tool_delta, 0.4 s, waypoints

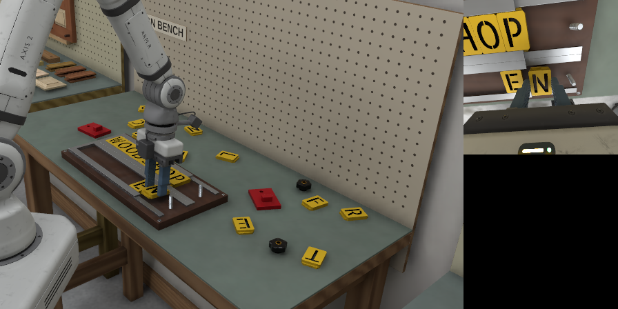R -135 602 1065, -7 100 -7, 67 0 -74, 37. Base. Camera 651, 2 43 90, 100 -6 0

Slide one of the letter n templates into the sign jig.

R501499506500500499492 B500500500
